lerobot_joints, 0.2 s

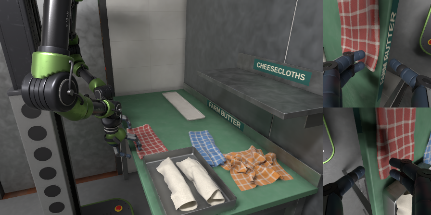R joints -59 -31 97 2 -67 58, 234 -102 825, 62 0 -79, 79 0 62, 44, tips 0 -31 145, 12 30 147, -12 30 147. L joints -59 -32 97 2 -66 58, 228 112 825, 62 0 -79, -79 0 -62, 44, tips 0 31 145, 12 -30 147, -12 -30 147. Torso joints 818. Base. Camera 102 -948 1393, 28 88 -39, 95 -31 -1
{"right_j1.pos": -58.8, "right_j2.pos": -30.6, "right_j3.pos": 96.6, "right_j4.pos": 1.8, "right_j5.pos": -67.1, "right_j6.pos": 57.8, "right_grip.pos": 35, "right_thumb_x.pos": 0.0, "right_thumb_y.pos": -30.8, "right_thumb_z.pos": 145.4, "right_index_x.pos": 11.5, "right_index_y.pos": 29.9, "right_index_z.pos": 146.6, "right_middle_x.pos": -11.5, "right_middle_y.pos": 29.9, "right_middle_z.pos": 146.7, "left_j1.pos": -58.7, "left_j2.pos": -32.2, "left_j3.pos": 97.3, "left_j4.pos": 1.8, "left_j5.pos": -66.0, "left_j6.pos": 58.0, "left_grip.pos": 35, "left_thumb_x.pos": 0.0, "left_thumb_y.pos": 30.9, "left_thumb_z.pos": 145.5, "left_index_x.pos": 11.5, "left_index_y.pos": -29.6, "left_index_z.pos": 146.7, "left_middle_x.pos": -11.5, "left_middle_y.pos": -29.9, "left_middle_z.pos": 146.6, "t1.pos": 817.8, "forward.pos": 0.0, "left.pos": 0.0, "turn_left.pos": 0.0}

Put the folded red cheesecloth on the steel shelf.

{"right_j1.pos": -57.2, "right_j2.pos": -30.0, "right_j3.pos": 95.4, "right_j4.pos": 1.7, "right_j5.pos": -66.6, "right_j6.pos": 56.2, "right_grip.pos": 41, "right_thumb_x.pos": 0.0, "right_thumb_y.pos": -35.2, "right_thumb_z.pos": 145.4, "right_index_x.pos": 11.5, "right_index_y.pos": 34.2, "right_index_z.pos": 146.6, "right_middle_x.pos": -11.5, "right_middle_y.pos": 34.2, "right_middle_z.pos": 146.7, "left_j1.pos": -57.5, "left_j2.pos": -31.6, "left_j3.pos": 96.2, "left_j4.pos": 1.7, "left_j5.pos": -65.6, "left_j6.pos": 56.7, "left_grip.pos": 41, "left_thumb_x.pos": 0.0, "left_thumb_y.pos": 35.3, "left_thumb_z.pos": 145.5, "left_index_x.pos": 11.5, "left_index_y.pos": -34.0, "left_index_z.pos": 146.7, "left_middle_x.pos": -11.5, "left_middle_y.pos": -34.0, "left_middle_z.pos": 146.6, "t1.pos": 817.8, "forward.pos": 0.0, "left.pos": 0.0, "turn_left.pos": 0.0}
